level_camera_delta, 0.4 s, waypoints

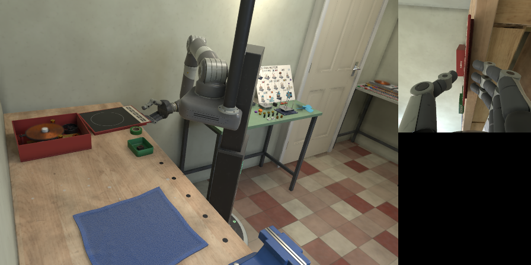R -231 720 1589, -79 0 -61, 0 100 0, 31, tips 0 -28 176, 30 26 178, 0 26 178, -30 26 178. Base. Camera 1615, 5 46 89, 99 -12 0

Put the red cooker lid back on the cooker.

R479501485500500499484t500508500i500492500m500493500r500493500 B500500500
